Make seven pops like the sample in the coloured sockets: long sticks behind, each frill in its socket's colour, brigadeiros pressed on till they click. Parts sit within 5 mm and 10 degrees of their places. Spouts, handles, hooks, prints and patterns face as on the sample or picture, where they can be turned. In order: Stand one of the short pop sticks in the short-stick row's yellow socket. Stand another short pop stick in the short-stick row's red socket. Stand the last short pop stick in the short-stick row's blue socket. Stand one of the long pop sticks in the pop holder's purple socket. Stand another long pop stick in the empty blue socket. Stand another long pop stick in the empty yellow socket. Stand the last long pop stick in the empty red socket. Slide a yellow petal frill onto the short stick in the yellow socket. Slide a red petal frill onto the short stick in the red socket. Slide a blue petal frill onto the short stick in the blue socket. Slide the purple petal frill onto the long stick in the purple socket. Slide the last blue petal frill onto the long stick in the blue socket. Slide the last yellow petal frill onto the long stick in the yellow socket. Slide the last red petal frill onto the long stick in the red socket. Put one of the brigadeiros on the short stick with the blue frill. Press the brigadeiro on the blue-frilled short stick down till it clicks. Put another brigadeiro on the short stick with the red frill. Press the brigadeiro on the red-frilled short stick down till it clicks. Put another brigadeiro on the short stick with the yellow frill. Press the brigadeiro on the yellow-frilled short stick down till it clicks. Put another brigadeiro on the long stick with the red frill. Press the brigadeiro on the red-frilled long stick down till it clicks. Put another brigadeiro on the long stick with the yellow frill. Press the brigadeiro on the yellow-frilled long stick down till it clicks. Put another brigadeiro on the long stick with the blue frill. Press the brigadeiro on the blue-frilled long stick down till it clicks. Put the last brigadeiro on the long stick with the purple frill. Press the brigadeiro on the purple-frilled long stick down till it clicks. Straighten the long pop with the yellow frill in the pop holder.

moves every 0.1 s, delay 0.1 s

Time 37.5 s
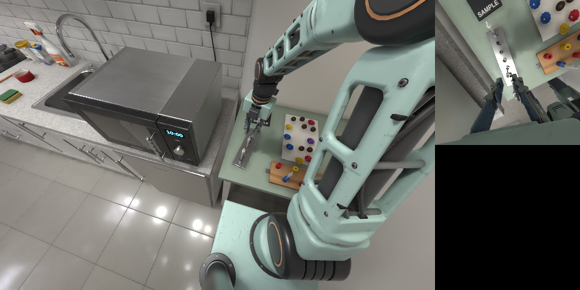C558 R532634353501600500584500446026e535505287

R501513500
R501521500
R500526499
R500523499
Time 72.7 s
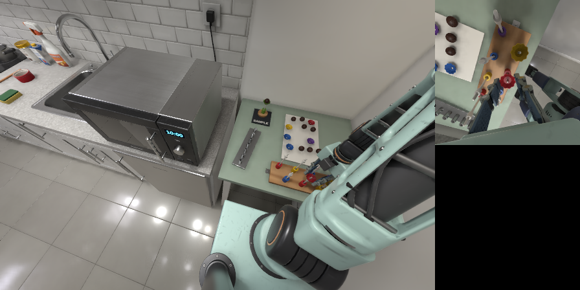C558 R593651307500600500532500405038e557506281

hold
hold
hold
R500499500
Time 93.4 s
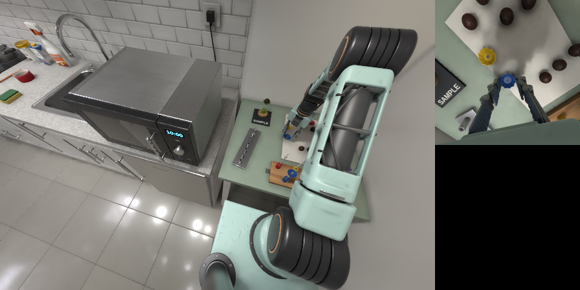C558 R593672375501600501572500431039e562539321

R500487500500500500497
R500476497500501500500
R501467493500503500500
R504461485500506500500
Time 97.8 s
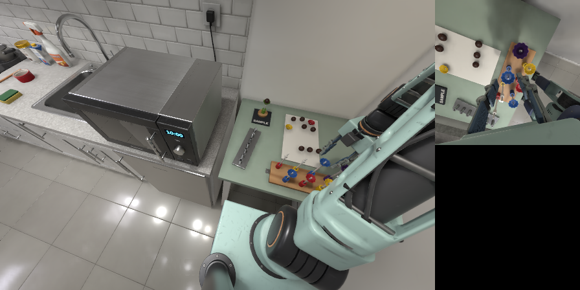C558 R606632321501600501531500405051e554505280

R496505541
R495518550500498500500
R496520550500496500500
R496521548500495500500
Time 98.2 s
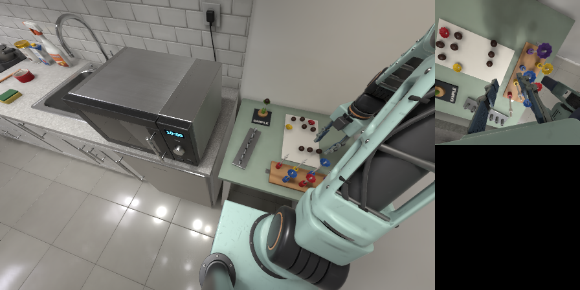C558 R605634338501600500534500406051e555508287

R495522548501496500500
R495523547501496500500
R496522546501496499500
R496523547501496499500
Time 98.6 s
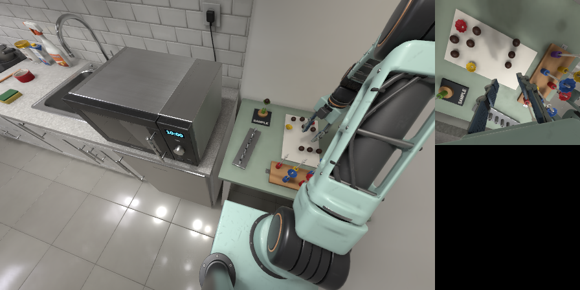C558 R603645361501600500541499409051e559522307

R496523546501496500500
R496523545501495500500
R497522543501496500500
R497522539501497500500
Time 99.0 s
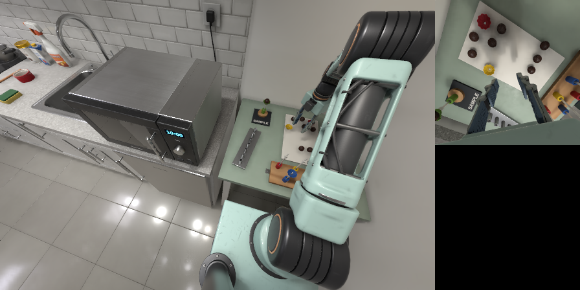C558 R601653379501600499546499411051e561533317

R497521534
R498517524502498499500
R499512513
R500505505501500500500
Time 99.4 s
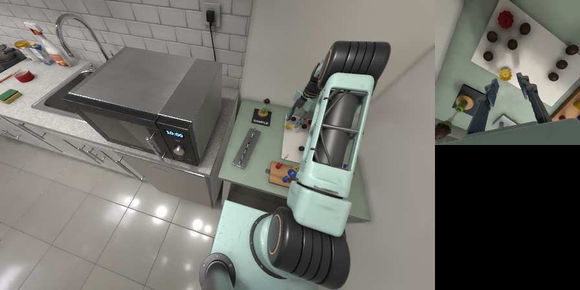C559 R600662391501600500549500413051e562546325

hold
hold
hold
R500504500
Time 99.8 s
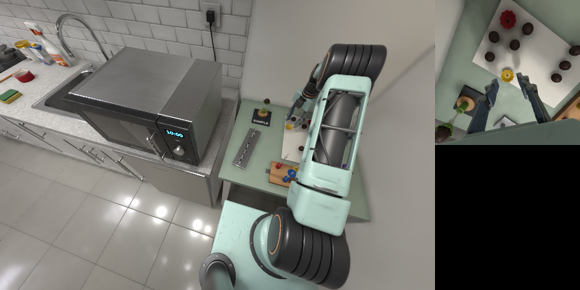C558 R600662393501600501548500413051e562548326

R500510500
R500516500500499500500
R500518500
R500516500
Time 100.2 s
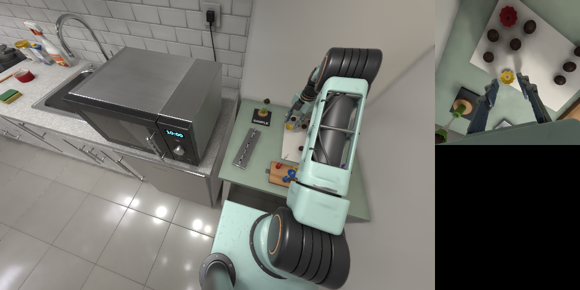C558 R600667393501600501549500413051e563550327

R500512500
R500507500
hold
R500501500
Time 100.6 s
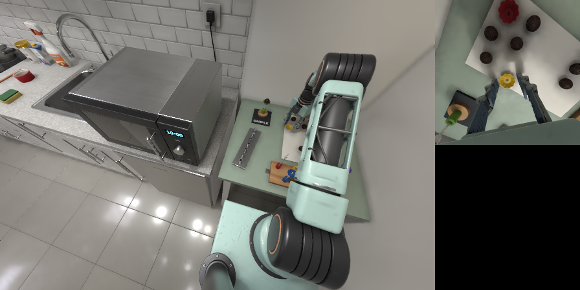C558 R600672392501600501549500413051e563553329

R500500500500500500486
hold
hold
hold
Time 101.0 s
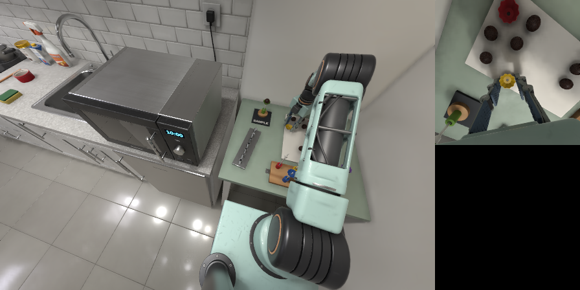C558 R600672392501600501549500413039e563553329

R500499500
R500494500500500500497
R499488498
R498480487500501500500
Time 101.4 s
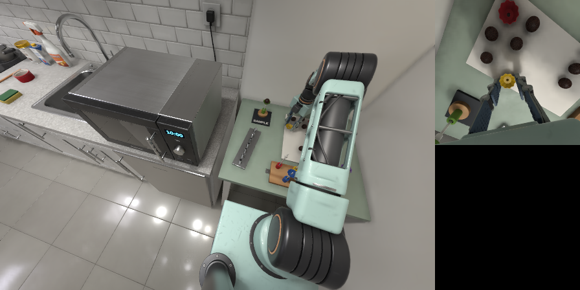C558 R600669392501600501549500413038e563551328

R497475474
R495472463500502500500
R494472457500504500500
R494473455499504500500
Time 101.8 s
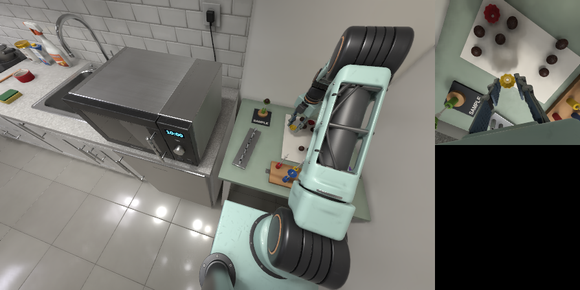C558 R598659380501600501547501412038e561539321

R495474455499504500500
R495475455499504501500
R494475454499505501500
R494475454499505500500
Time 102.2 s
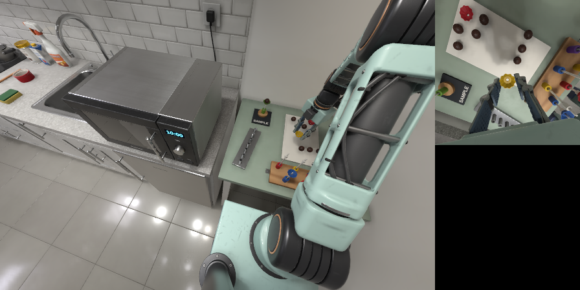C558 R595647357501600502540501408038e556518304

R494475455499504500500
R494474454499504501500
R495475455498504501500
R496477458498503500500
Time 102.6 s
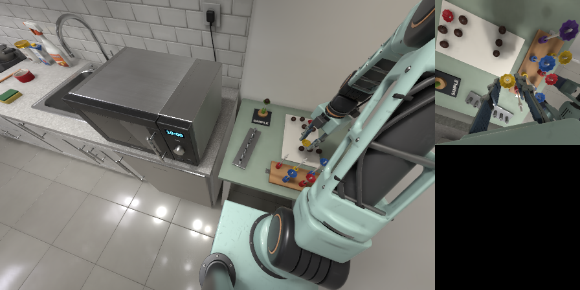C558 R593637340501600502535501406038e552509291

R496480464499502500500
R497486474
R498491484
R500496493
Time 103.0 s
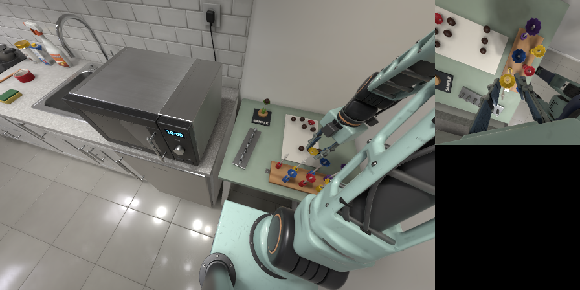C558 R591629325501600502533501405038e546501275

R501499499499501500500
hold
R500500500
R499500499
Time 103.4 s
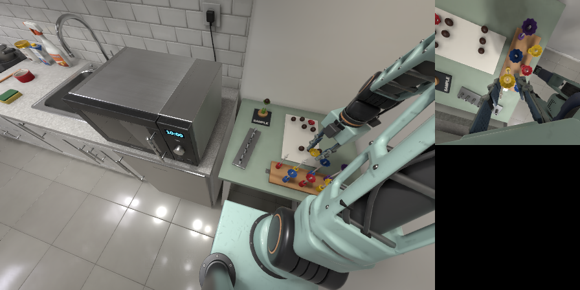C558 R591629325501600501532500405038e546501275

R496503498
R493506497
R492509497
R494511498
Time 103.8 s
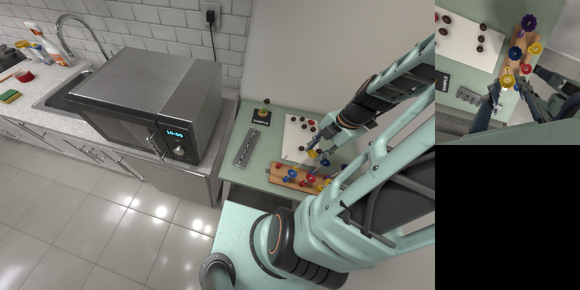C558 R589631324501600501532500405038e546501274

R496513499
R499513500
R500513500
R500512500
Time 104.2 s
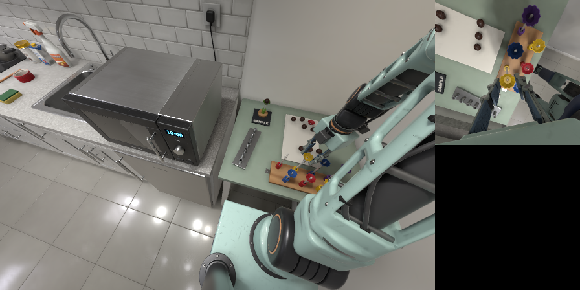C558 R588636324501600501532500405038e547502277

R500509500
R500506500
R500504500
R500502500500499500512
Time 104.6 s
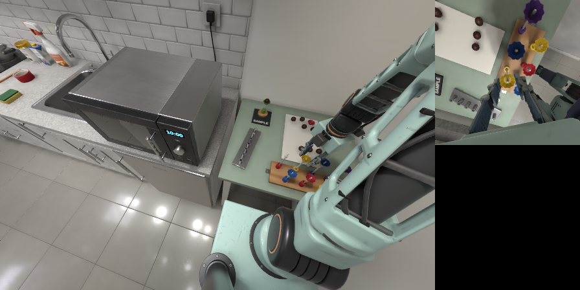C558 R588640324501600501532500405038e548504280

hold
R501500500500500500500
hold
R500499500
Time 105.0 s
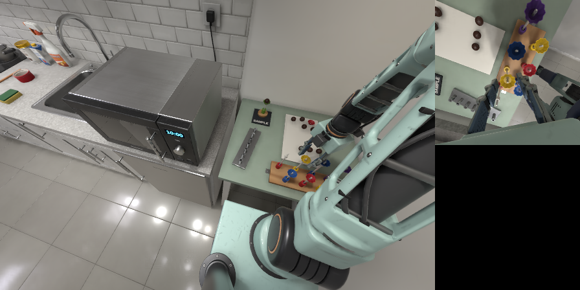C558 R588640324501600501532500405051e549504281

R500494500
R501488501
R506483509
R511483519500498500500
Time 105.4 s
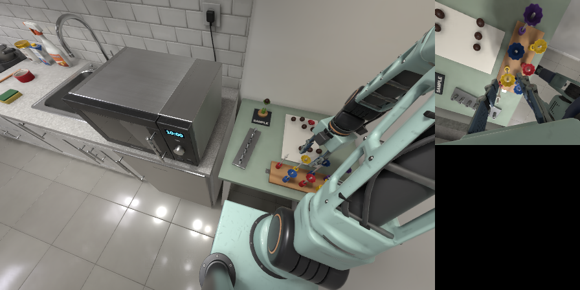C558 R588636324501600501532500405051e548503279

R518492531501493500500
R523503538502488499500
R523509537502485499500
R521508535503483498500
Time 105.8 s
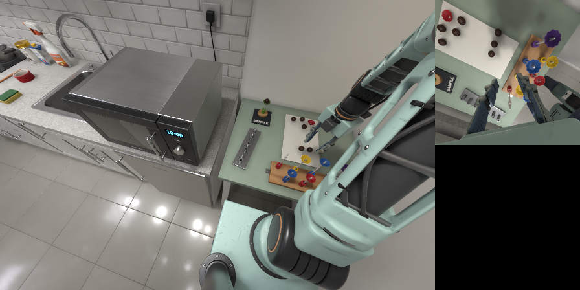C558 R597634338502600502544501410051e551506285

R521507533503482498500
R520508533503481498500
R520509533503481498500
R520508532503482498500
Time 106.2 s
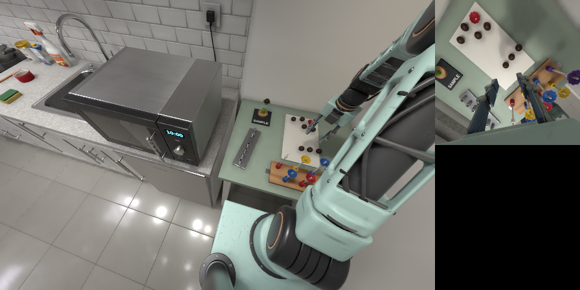C558 R607638354503600506570503428051e561515296

R520508532504482498500
R519509532504482498500
R519509532503482498500
R520509532503483498500
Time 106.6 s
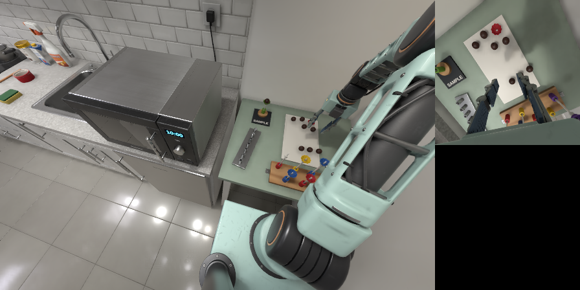C558 R614641366503599511585503447051e567521301

R520510532504482498500
R519511531504482498500
R519512532503482498500
R519513532503482498500
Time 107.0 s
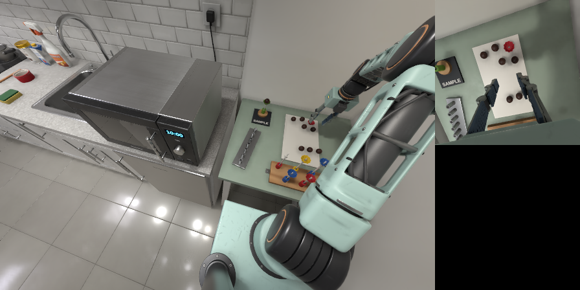C558 R624647382502599516597502476051e578535309

R519516531504482498500
R518518529504483498500
R517523527503486498500
R515526525502489499500
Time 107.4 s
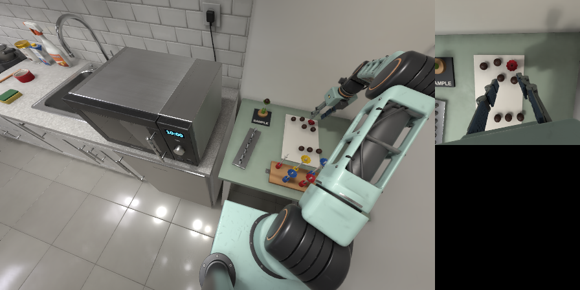C558 R631653394500598519600501499051e585547313

R510523516501493499500
R505517507501497499500
R501507503
R500502501
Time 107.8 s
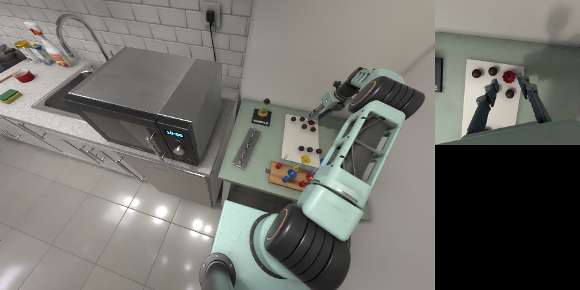C558 R635662399499598520600500508051e589562318

hold
hold
R501504500501500500500
R502509501
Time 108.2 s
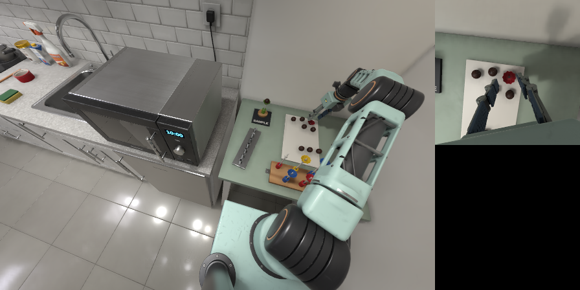C558 R635662400499598521600499508051e589563318

R502515501
R501518501501501500500
R501516500
R501511500
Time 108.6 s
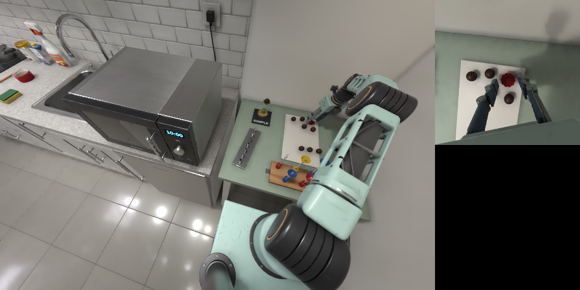C558 R636669400499598522600499507051e590566318

R500506500
R500503500
R500501500
hold
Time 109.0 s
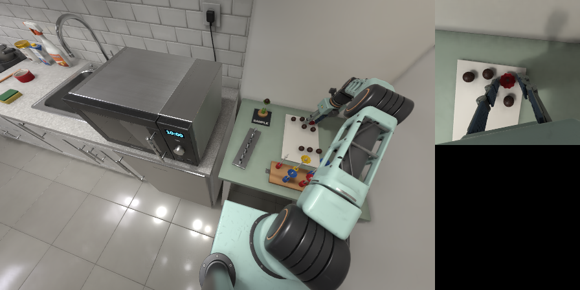C558 R636671400499598522600499507051e590568319

R500500500500500500486
hold
hold
hold
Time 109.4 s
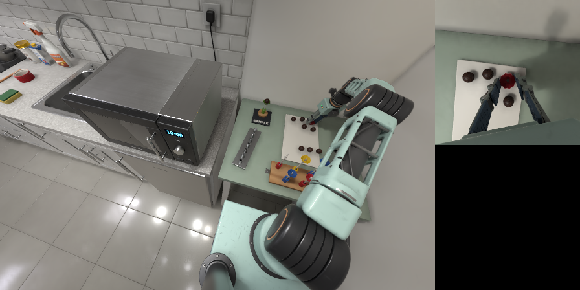C558 R636671400499598522600499507039e590568319

R500499500
R500494500500500500497
R499487499
R492477492500499500500
R483471483500497500500
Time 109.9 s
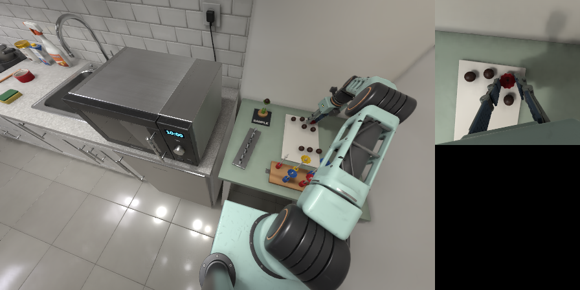C558 R636669400499598522600499507039e590566318

R475469474500494500500
R470473468499492500500
R467477466499491500500
R465479464499490500500
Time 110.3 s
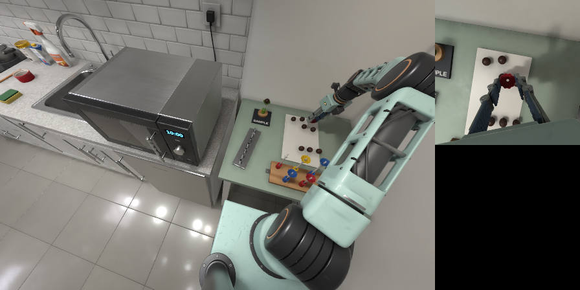C558 R626656390498597522599498515038e586544310

R464481464499490501500
R464482463499490501500
R465483463499490501500
R465483464499490501500
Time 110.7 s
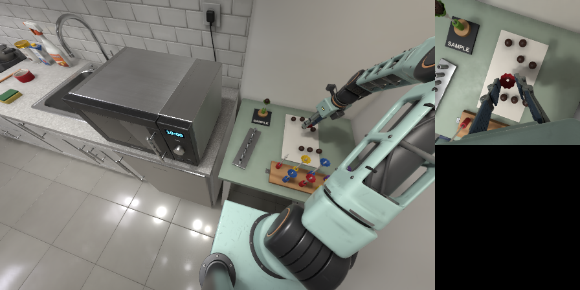C558 R608647372495598522595498531038e578522295

R464483464499490501500
R464484463499490501500
R465484463499490501500
R465484464499490501500
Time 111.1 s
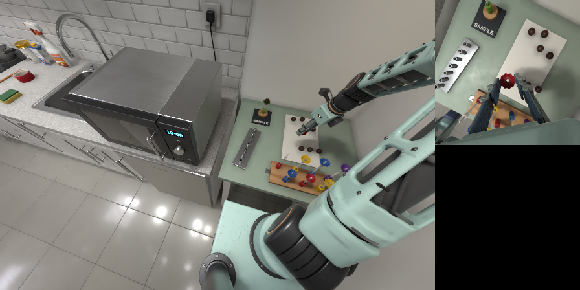C558 R594640358493598521590498543038e572513285

R464484464499490501500
R464484464499491501500
R468485467499493501500
R472487471499495501500
